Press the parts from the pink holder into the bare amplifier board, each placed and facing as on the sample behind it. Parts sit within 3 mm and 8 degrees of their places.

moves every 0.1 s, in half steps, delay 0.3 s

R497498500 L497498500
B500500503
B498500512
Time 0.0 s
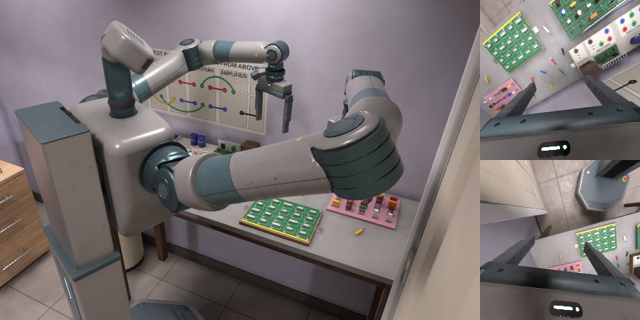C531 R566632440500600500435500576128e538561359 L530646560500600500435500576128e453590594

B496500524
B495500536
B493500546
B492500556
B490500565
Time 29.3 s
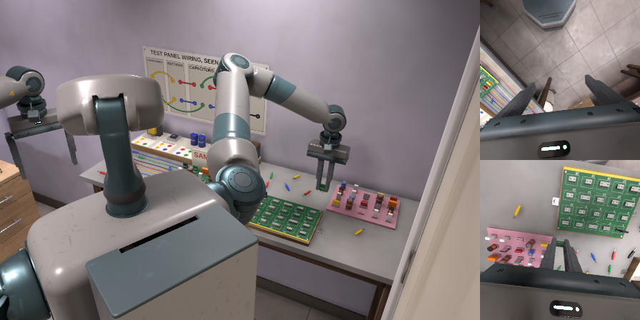C531 R570683511501600501410500544019e495582510 L361646478500600500420500440128e322590403

R374498518
R396506513
R421516509
R452534504
R478548502
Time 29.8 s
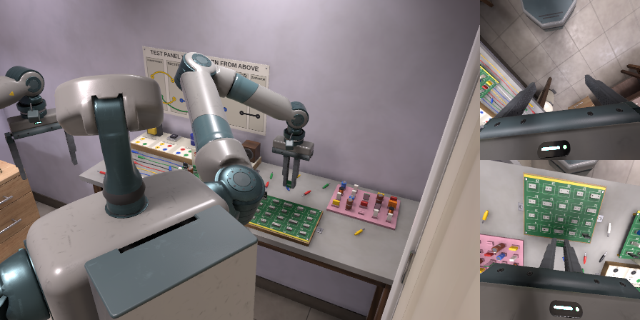C531 R542683516501600500410501544019e468580505 L361646478500600500420500440128e322590403

R494558499
R500558500
R500540497
hold
R500504497
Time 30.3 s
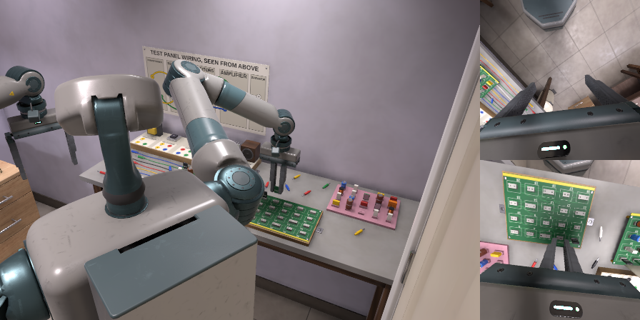C531 R534691517500600499410500544019e460585504 L361646478500600500420500440128e322590403

hold
hold
hold
hold
R499502496
R499508496e501502502
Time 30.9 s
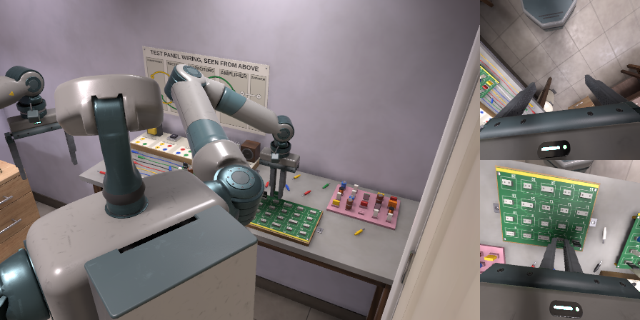C531 R534696517500600500410500544019e460589505 L361646478500600500420500440128e322590403

R499514496
R499518496
R498524497
R498528497
R496524495
R496520495
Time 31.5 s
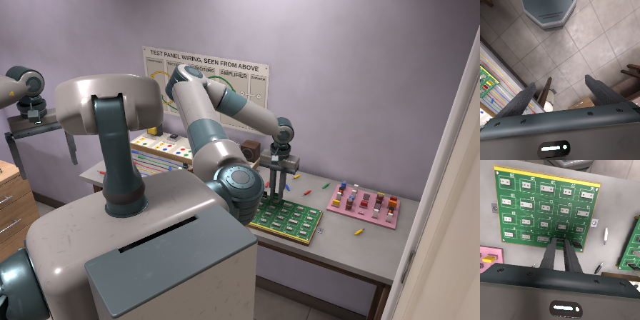C531 R534697517500600500410500544019e461589506 L361646478500600500420500440128e322590403

hold
hold
R498510497
R499502496498500501514
R499500496
hold
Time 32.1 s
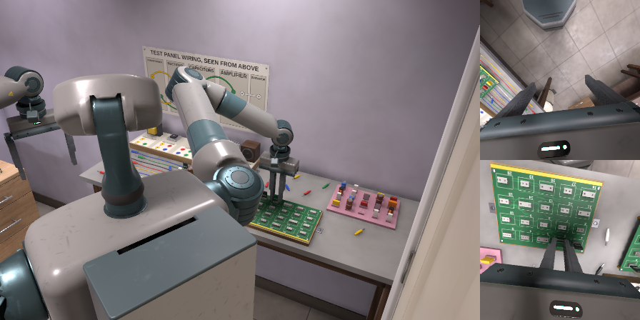C531 R534699517501600501410500544019e461591506 L360646478500600500420500440128e322590403

hold
R499488496
R499470498
R502446499
R509428498
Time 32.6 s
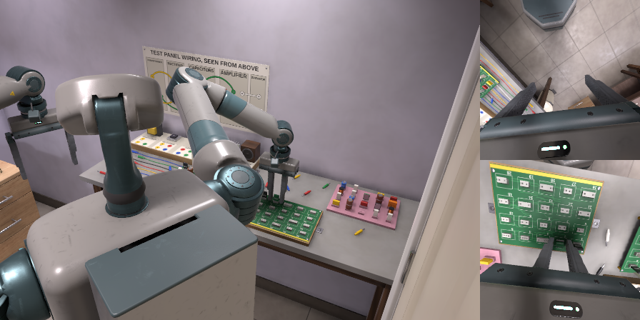C531 R534700517500600500410500544033e461591506 L361646479500600500420500440128e322590403

R522426496500500500505
R549440494
R578460495
R606480493e594492525
R626492492
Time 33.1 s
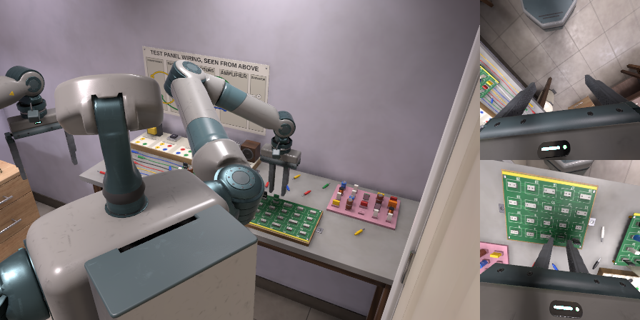C531 R535690517500600500410500544038e461585504 L361646478500600500420500440128e322590403

R635496491
R639496490
R639496490
R639498490
R639498490502502499500
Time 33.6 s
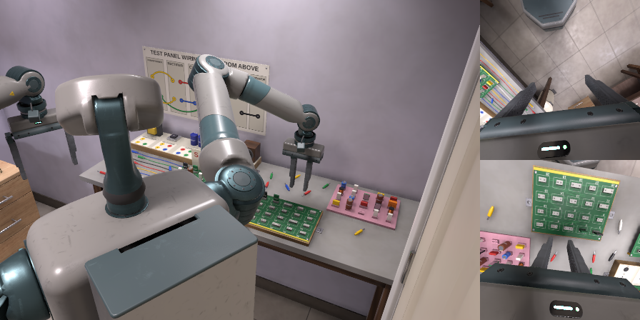C531 R556685516500600500410500544038e480583509 L361646478500600500420500440128e322590403

R639498490
R641498491
R638498491
R639498490
R639498490
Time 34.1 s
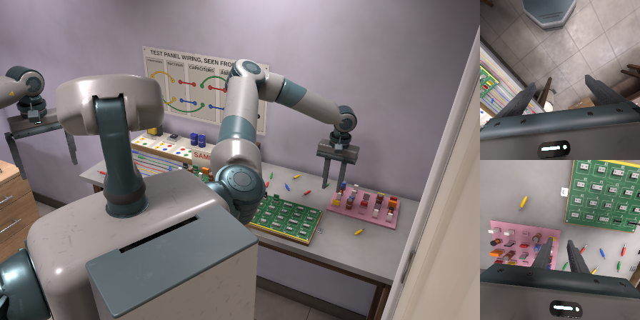C531 R584685514499600499410500544038e506587511 L361646478500600500420500440128e322590403

R641498491
R638500491
R631510491
R618522491
R593526493
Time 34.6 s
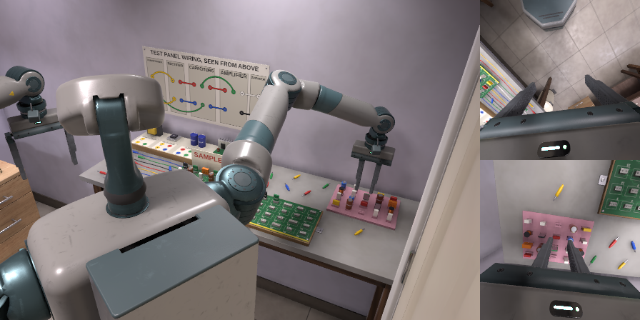C531 R610685513499600499410500544038e533594507 L361646478500600500420500440128e322590403

R569522494
R540512496
hold
hold
hold
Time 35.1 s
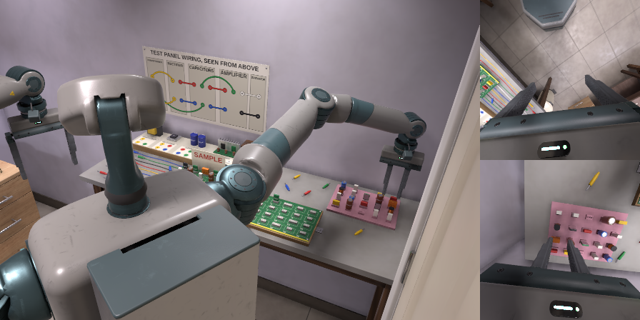C531 R636689512499600499410500544038e555602498 L361646478500600500420500440128e322590403

hold
hold
R502526499
R502550499
R500562497
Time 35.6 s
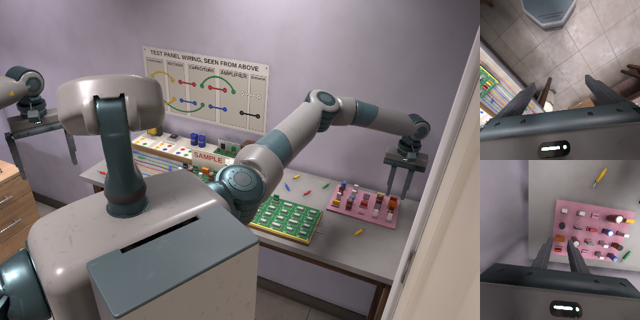C531 R638690512500600500410500544038e557603497 L361646478500600500420500440128e322590403

R500550497
R499530498
R499514498
R499504498
hold
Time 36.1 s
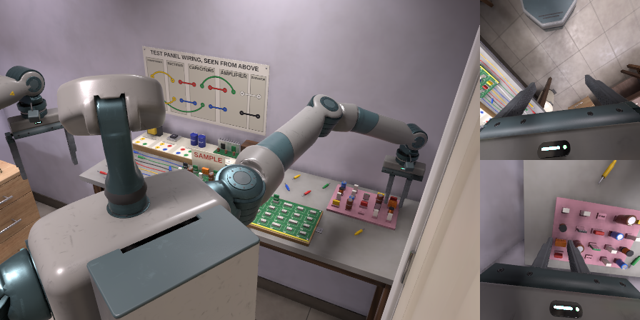C531 R639699512500600500410500544038e559607496 L361646478500600500420500440128e322590403

hold
R500498497500502500462
hold
hold
hold
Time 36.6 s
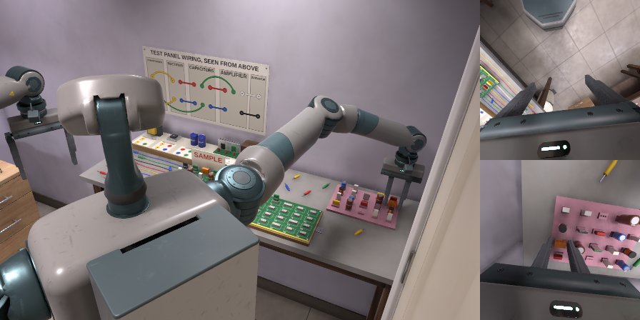C531 R639701512500600500410500544035e559608496 L361646478500600500420500440128e322590403

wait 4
R499496496
hold
hold
hold
R499484496
R499468496
R499444496
R498426497
R486422498
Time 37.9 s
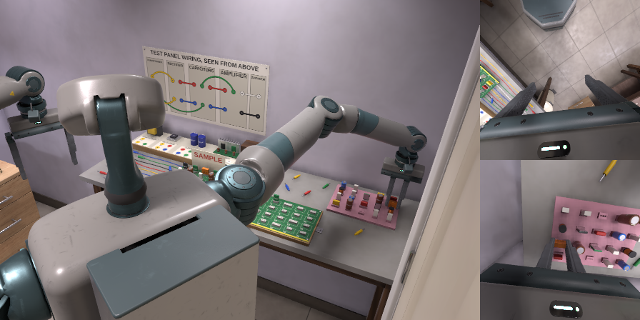C531 R639700512500600500411500545027e559607496 L361646478500600500420500440128e322590403

R470428498
R440444499
R410458499e412450541
R386474498500498500500e389450547
R371486497
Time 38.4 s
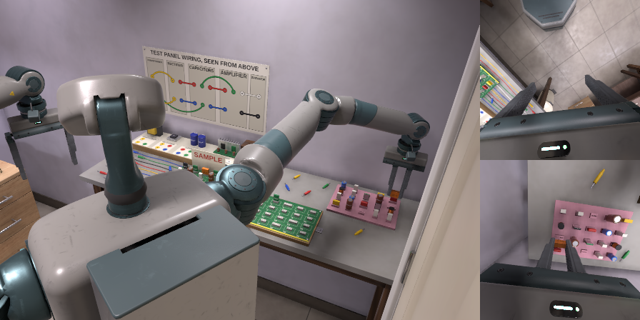C531 R637688512500600500411500545027e555602498 L361646478500600500420500440128e322590403

R364494495
R362498496
R362498496
R361498498
R362498496
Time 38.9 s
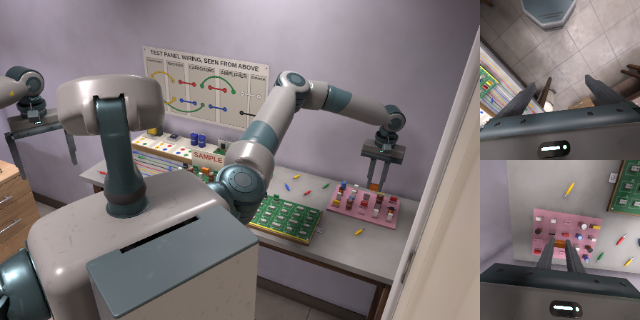C531 R615683512501600501410500544027e533592507 L361646478500600500420500440128e322590403

R362498496
R364498498
R364498498e375480496
R362498496e375478489
R365498497
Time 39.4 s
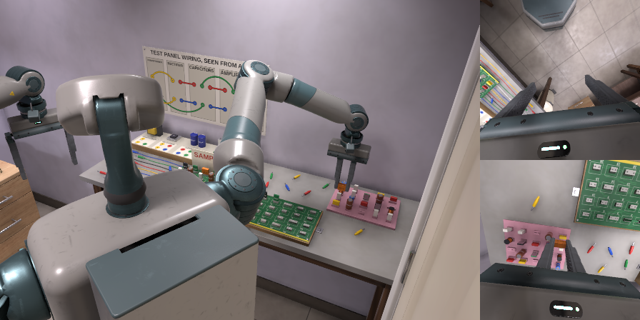C531 R590683512501600501410500544027e507586511 L361646478500600500420500440128e322590403

R369498496498498501500
R381500497
R401506497
R425516498
R455534497
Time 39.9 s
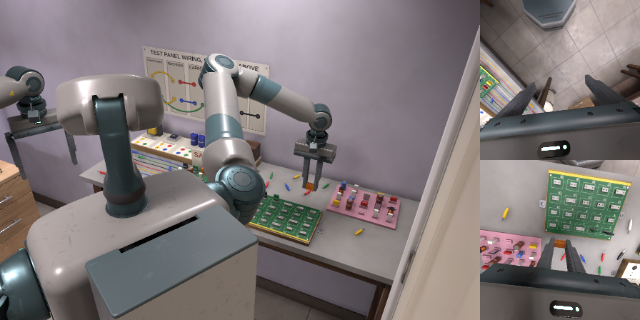C531 R560683512501600500410500544027e481582509 L361646478500600500420500440128e322590403

R478550497
R493560498
R500558497
R500540497
R500520497
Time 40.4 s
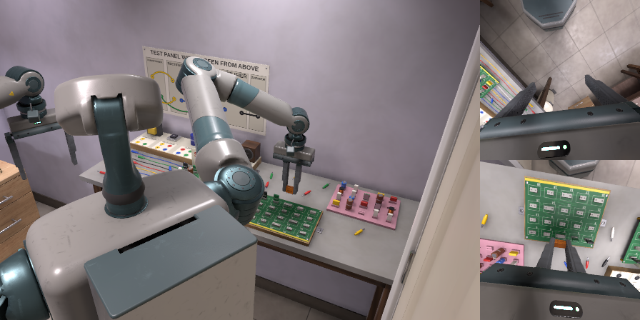C531 R545687512500600500410500544027e468584507 L361646478500600500420500440128e322590403

hold
hold
hold
hold
R500502500
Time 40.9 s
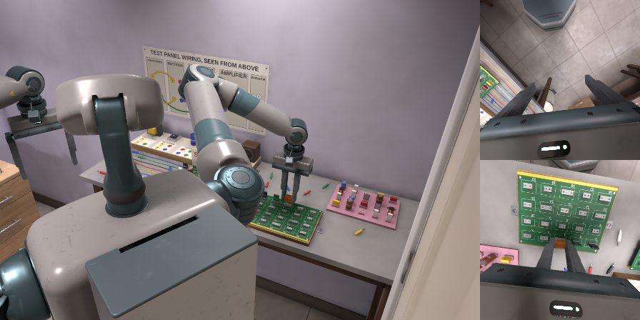C531 R545696512500600500410500544027e469590509 L361646478500600500420500440128e322590403

R500508500
R499514498
R499520498
R498528497e504514505
R496536498e502522506
R496536498e504518505
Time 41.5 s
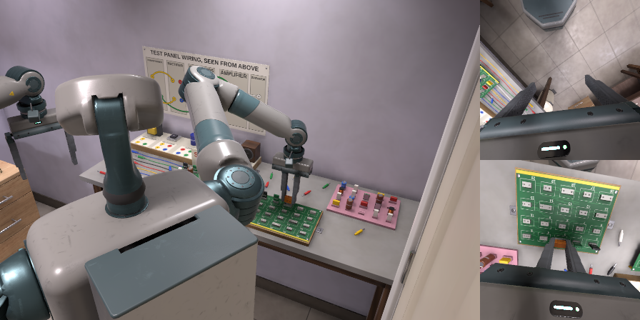C531 R545697512500600500410500544027e470591509 L361646478500600500420500440128e322590403

Re501522504
hold
hold
hold
R498514497
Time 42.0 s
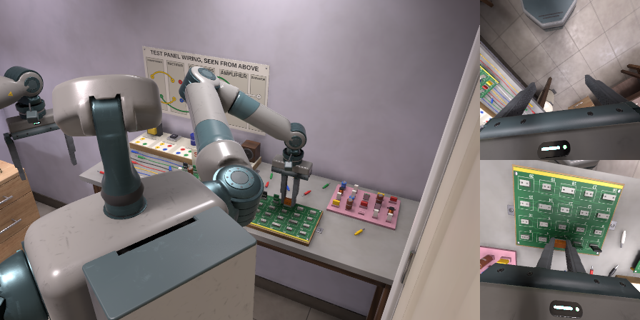C531 R545699512501600501410500543027e471592510 L360646478500600500420500440128e322590403

R500502497498500501512
R500500497
hold
hold
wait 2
R500494497
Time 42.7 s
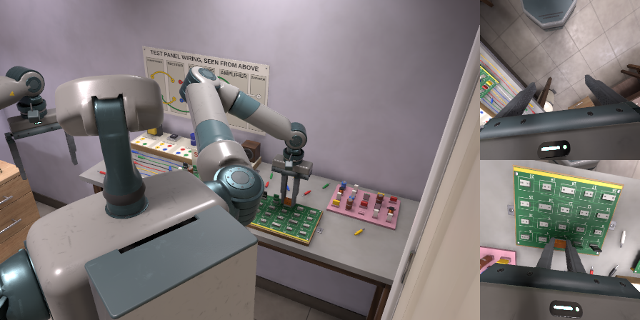C531 R545699512500600500410500543027e470592509 L361646479500600500420500440128e322590403

R500470497
R500446497
R509428498
R520426500502500499491
R551440503
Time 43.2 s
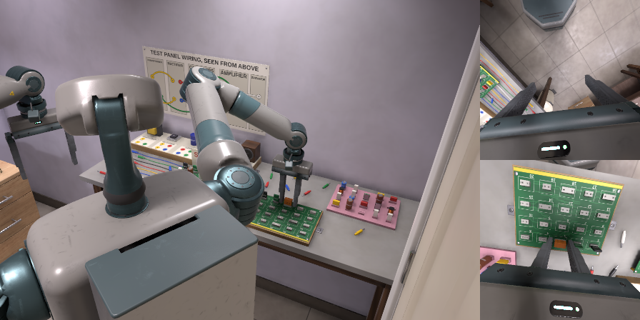C531 R545699512500600500410500543039e470591509 L361646478500600500420500440128e322590403

R580458508500500500500
R612478513e603500521
R632490516
R643496517500502500500
R645498516
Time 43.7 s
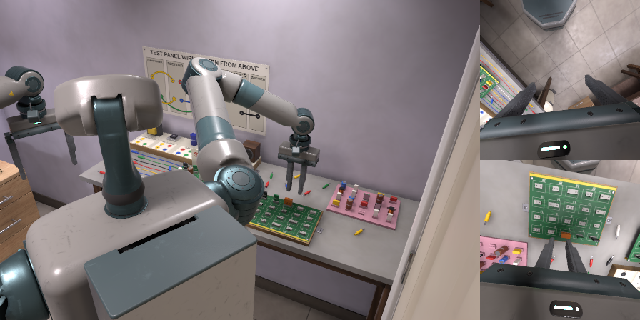C531 R551686513500600500410500543030e474584508 L360646478500600500420500440128e322590403

R645496516502502499500
R645498516
R648496516
R645500516
R638512517
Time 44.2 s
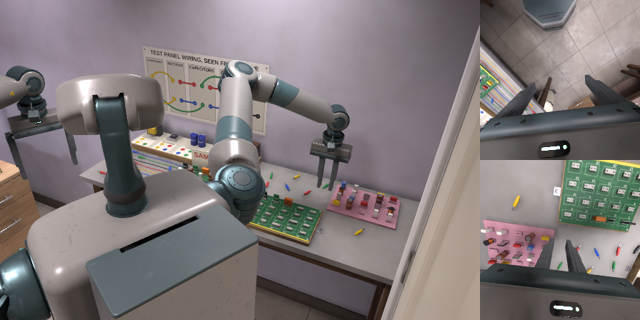C531 R579685517499600499410500544030e501588512 L361646478500600500420500440128e322590403

R625524514
R600528511
R573522509
R542512505
hold
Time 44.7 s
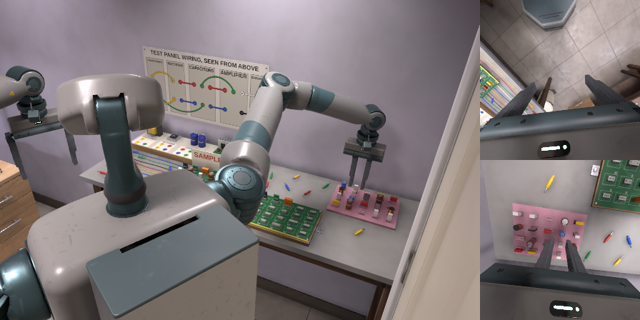C531 R608687521499600499410500544030e528596509 L361646478500600500420500440128e322590403

hold
hold
hold
hold
hold
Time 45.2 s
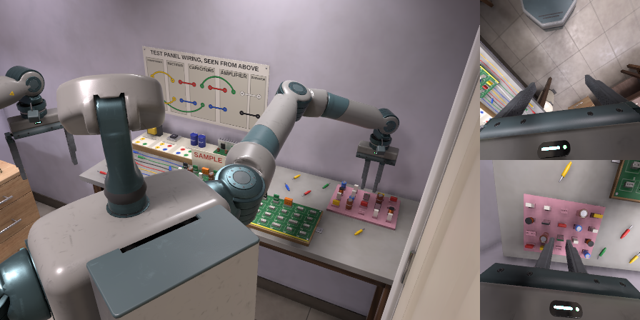C531 R618690522500600500410500544030e538600507 L361646478500600500420500440128e322590403

R499524498
R499548498
R499560498
R499550498
R499530498
R499514496
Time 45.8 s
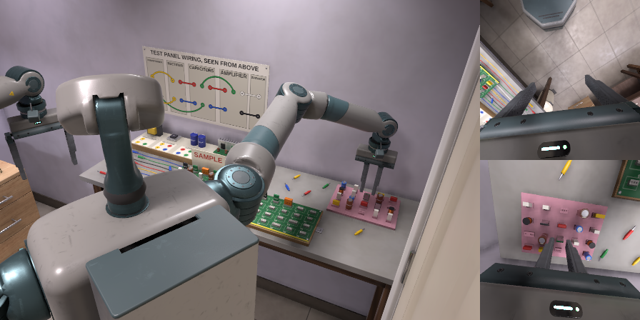C531 R618695522500600500410500544030e538602507 L361646478500600500420500440128e322590403

hold
hold
R500498497
R500498497500502500470
hold
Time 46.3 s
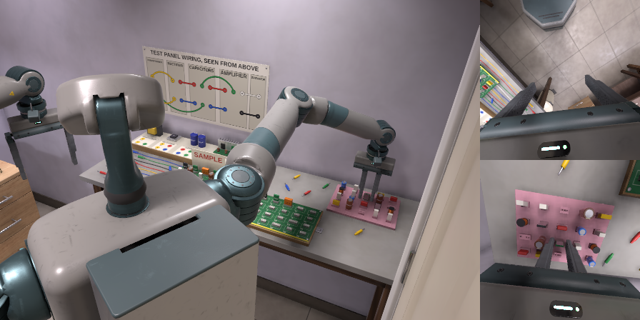C531 R618700522500600500410500544030e539605507 L361646478500600500420500440128e322590403

hold
hold
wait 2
R499484498
R499470498
R499444498
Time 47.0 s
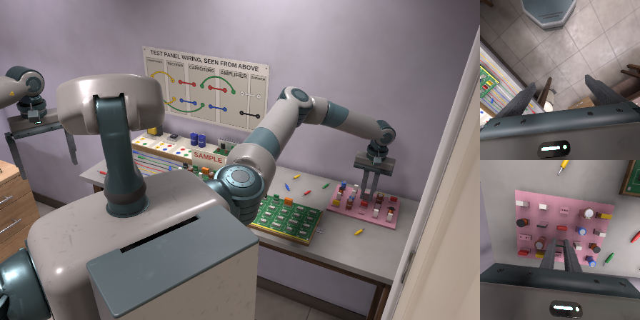C531 R618701522500600500411500545019e539605507 L361646478500600500420500440128e322590403

R498428497500496500500
R491422495500478500500
R478428492500452500500
R455444487500418500500e455442505
R432458482500390500500
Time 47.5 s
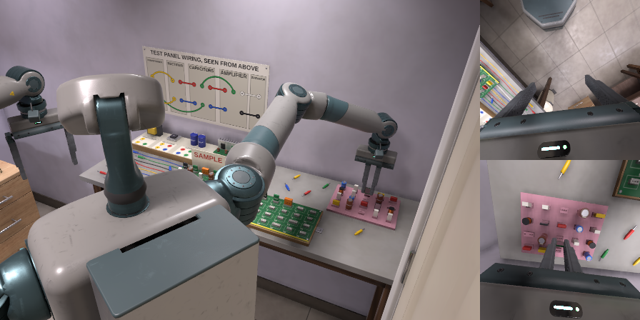C531 R618692522500600500410500544019e538602507 L361646478500600500420500440128e322590403

R413474477500372500500
R402484473500364500500
R398492471500362500500
R397496472499360498500
R397498472499360498500e432426488
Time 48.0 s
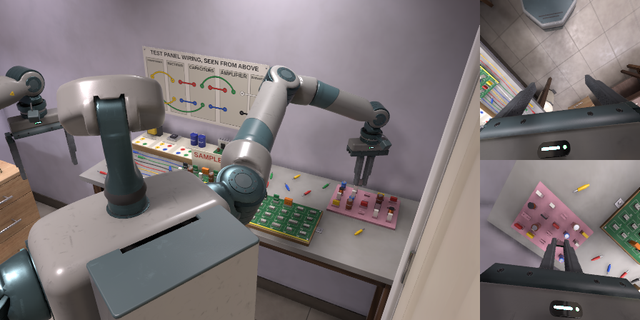C531 R606683520500600501402500481019e528589508 L361646478500600500420500440128e322590403

R397498472499360498500e438422480
R397498472498360501500e446420474
R395496470498360501500e451420467
R397496472498360501500e458420462
R395496473500360500500e465418456
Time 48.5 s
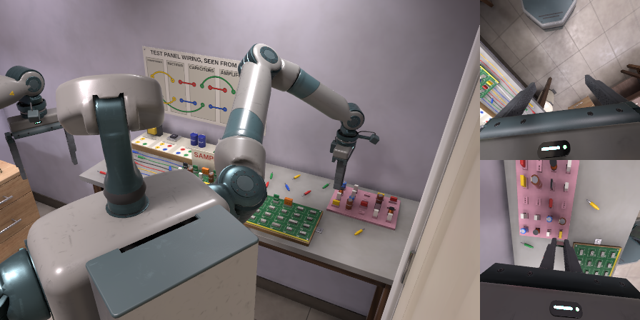C531 R585683514501600501462501408019e513574506 L361646478500600500420500440128e322590403

R401498474500360500500e480420452
R409498475500364500500e492426451
R426504480500382500500e505442458
R444516483500408500500e516464472
R466532489500442500500e525492490
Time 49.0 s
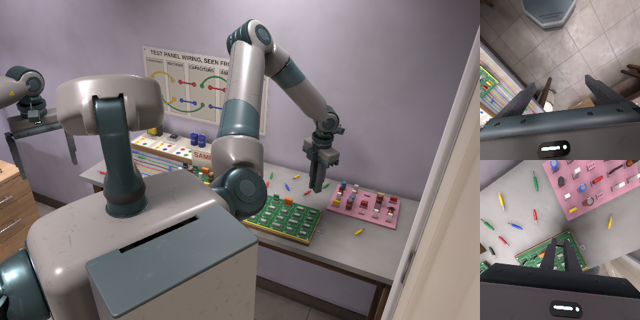C531 R564683509500600501556500417019e506557498 L361646478500600500420500440128e322590403

R482550494e533516507
R495558497e539530518
R499558498e540534519
R500540497
hold
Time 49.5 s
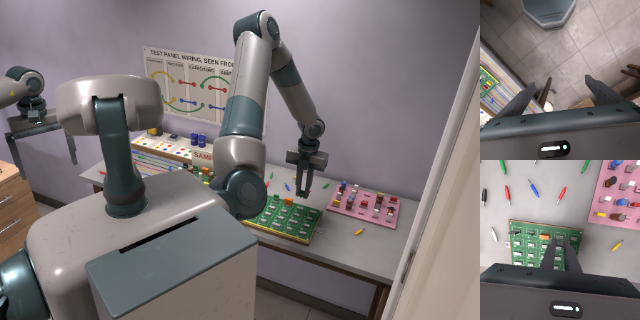C531 R555689507500600500590500456019e510549492 L361646478500600500420500440128e322590403

hold
hold
hold
hold
hold
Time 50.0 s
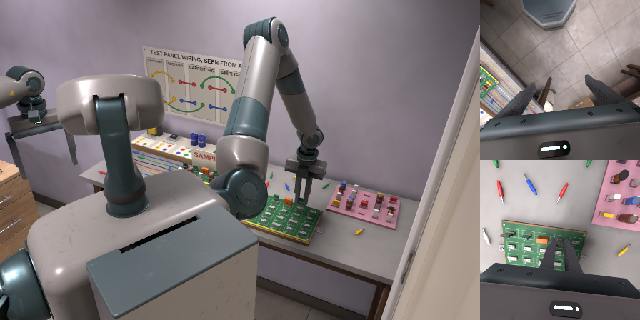C531 R555695507500600500590500456019e516553494 L361646478500600500420500440128e322590403

R500498497
R502498499
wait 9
R499500496
R498502494
R498504494
R499506496
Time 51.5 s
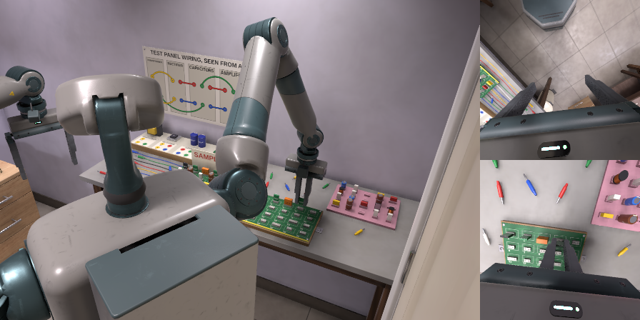C531 R555695507500600500590500456019e516554494 L361646478500600500420500440128e322590403

R498512497
R498518497
R498524497
R496528495
R496524495
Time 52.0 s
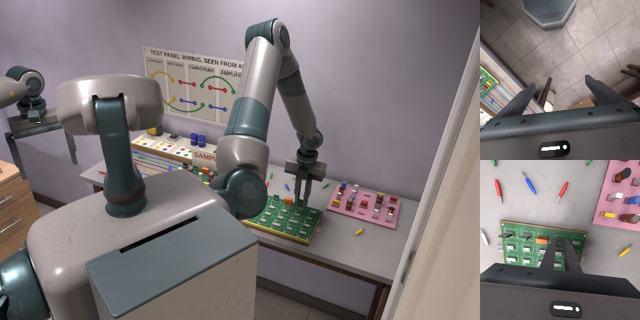C531 R555697507500600500590500456019e517554494 L361646478500600500420500440128e322590403

hold
hold
hold
hold
hold
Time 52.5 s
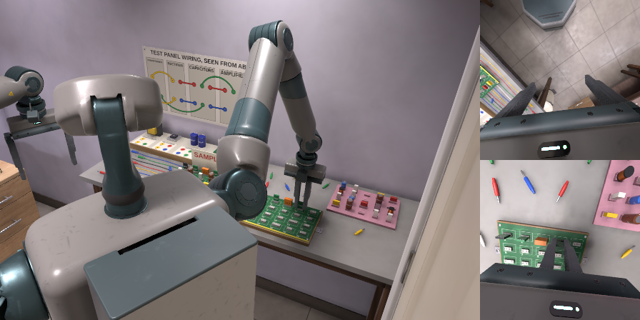C531 R555699507501600501590500456019e520555495 L361646478500600500420500440128e322590403

R498510497
R499502496498500501512
R499500496
hold
hold
R499488496
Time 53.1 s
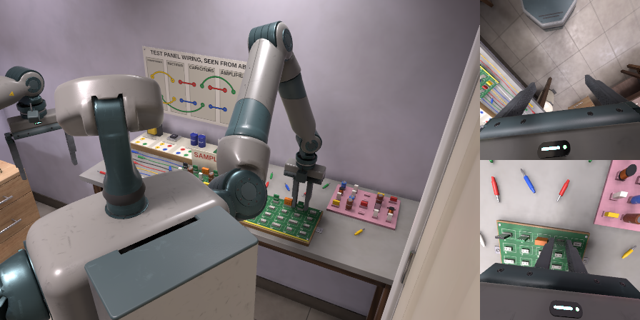C531 R555700507500600501590500457031e519556495 L361646478500600500420500440128e322590403

R499470498
R502446499
R507430499
R520426497
R546440497
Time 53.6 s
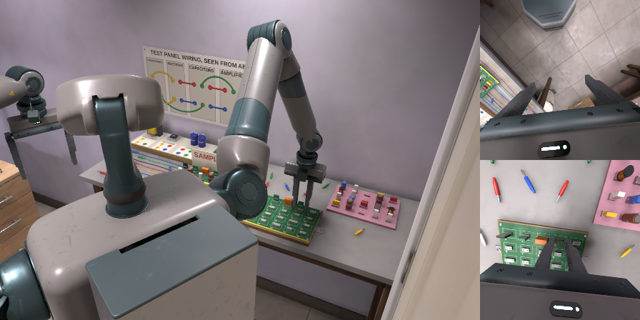C531 R555697507500600500590500456031e518555494 L361646478500600500420500440128e322590403

R577460498
R606480498498502501500
R624492499
R632496500
R637496499
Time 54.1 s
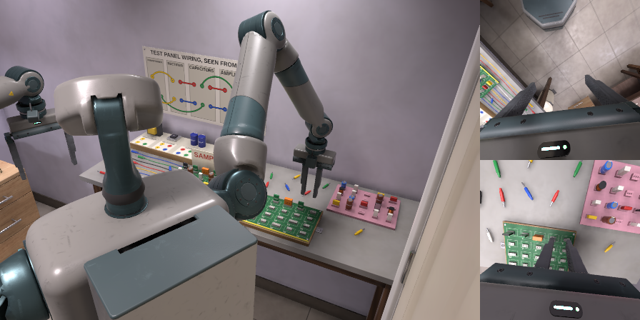C531 R563686507500600500590500457031e513550492 L360646478500600500420500440128e322590403

R636496498502500499500
R636498498
R637498499
R637502499
R630512500
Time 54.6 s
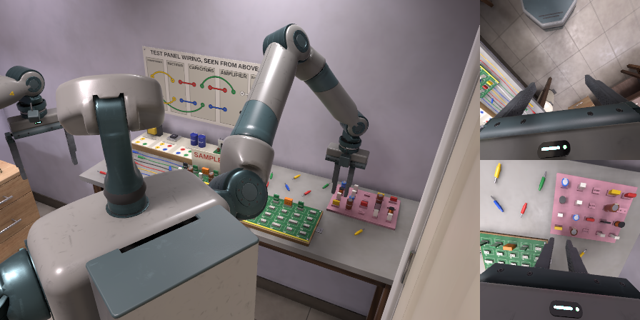C531 R590685507499600500590501456031e529558493 L361646478500600500420500440128e322590403

R617524500
R594528497
R569524497502502499500
R542514498
hold
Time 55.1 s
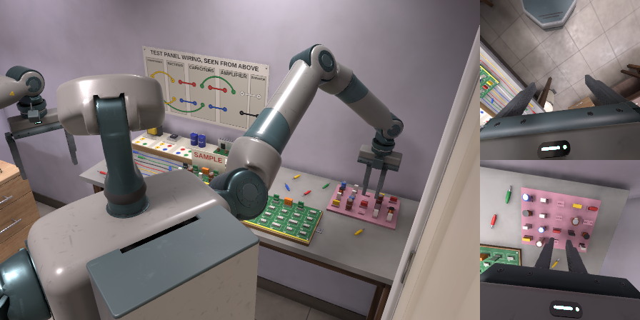C531 R614687508499600500590501456031e548570492 L361646478500600500420500440128e322590403

hold
hold
hold
hold
R499524498
R499548498
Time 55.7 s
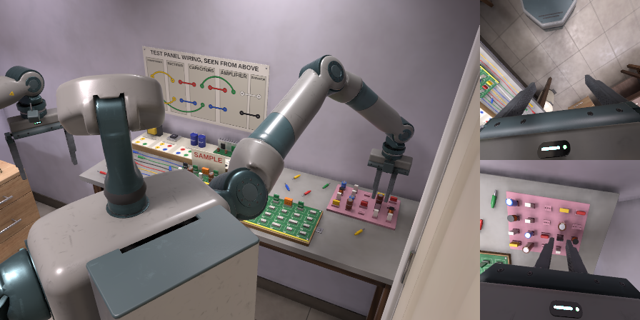C531 R624690508500600500589501455031e555576490 L361646478500600500420500440128e322590403

R499558498499500498500
R500550497
R499530498
hold
R498504497
hold
